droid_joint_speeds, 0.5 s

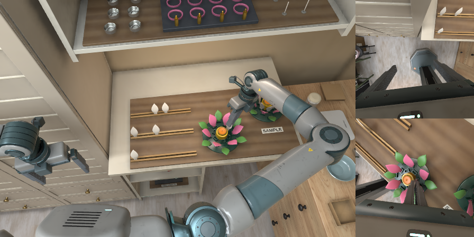R joints 110 78 -120 97 -68 81 -6, 484 -510 90, -11 30 -95, 32 -89 -32, 4. L joints 117 37 -78 137 -54 93 -77, 343 139 322, 0 0 -100, 0 -100 0, 128. Torso joints 720. Base. Camera -17 -174 1120, 50 -10 -86, -26 -97 -4

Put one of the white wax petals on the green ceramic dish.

[-0.06, -0.01, -0.01, -0.01, -0.01, -0.07, -0.02, 0.95, 0.00, 0.00, 0.00, 0.00, 0.00, 0.00, 0.00, 0.00, 0.000, 0.000, 0.000, 0.000]
